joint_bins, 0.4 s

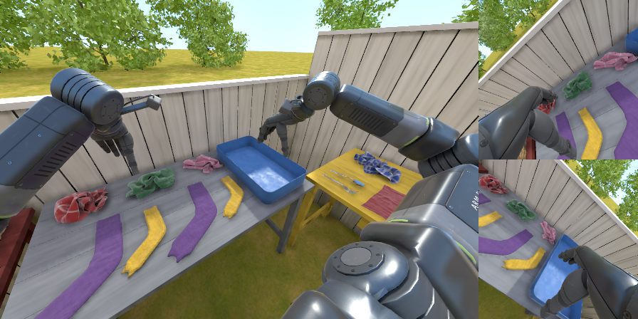R joints 39 101 -15 113 95 -72 21, 382 -448 1129, 0 0 -100, 100 0 0, 96, tips 15 -12 123, 21 106 124, 4 106 125, -13 107 122, -28 104 102. L joints 91 -1 -57 72 42 -103 55, 570 -53 1131, 0 0 -100, -100 0 0, 96, tips 15 12 123, 21 -106 124, 4 -106 125, -13 -107 122, -28 -104 102. Torso joints 293. Base. Head -38 33. Camera 83 -60 1402, 64 -52 -57, -62 -78 2

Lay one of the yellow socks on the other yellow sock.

127 127 131 129 127 127 130 255 128 128 128 128 128 128 128 128 128 128 128 128 128 128 128 128 129 128 130 128 128 128 255 128 128 128 128 128 128 128 128 128 128 128 128 128 128 128 128 144 82 115 128 128
